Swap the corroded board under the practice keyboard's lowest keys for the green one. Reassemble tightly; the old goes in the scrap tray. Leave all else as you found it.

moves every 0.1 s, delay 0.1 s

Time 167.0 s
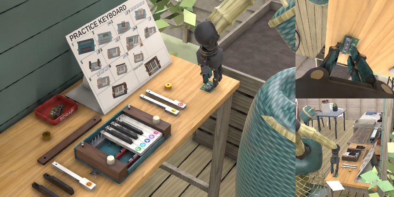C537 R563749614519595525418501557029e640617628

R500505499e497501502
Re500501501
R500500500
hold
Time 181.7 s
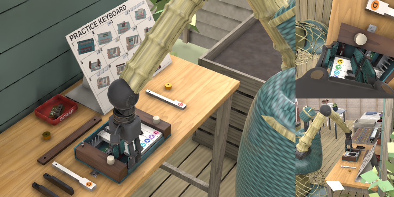C537 R486746510501600500420501560055e561608559

R500502501
hold
hold
R500494501
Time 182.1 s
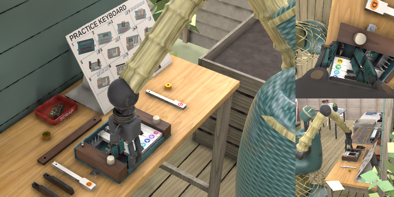C537 R486747511501600500420501560055e561608559

R501486502500500500503
R503478504500500500500
R507477509501500499500e516492511
R514479524503500498500e522490517
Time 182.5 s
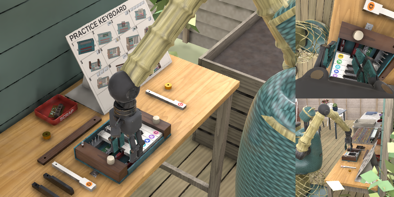C537 R487739513501600501420501560058e567605561

R523483539504500497500e528488521
R530486549504500496500e532488524
R532490553504500496500e533489523
R533493555505500496500e533490522
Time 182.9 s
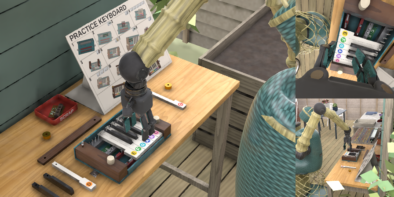C537 R498733533506600506420501560058e580600571

R534495554506500496500e532492521
R534497555506500496500e531494519
R534500555505500496500e530495518
R533502555505500496500e528496516
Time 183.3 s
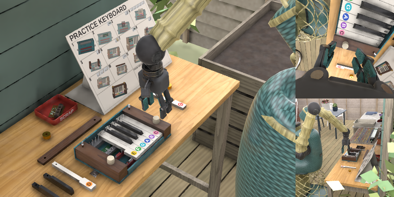C537 R513731556510599513420501560058e594597581

R532504554506500496500e525497515
R532508554506500496500e522499513
R532512552505499496500e517500511
R527516544505499496500e508501508
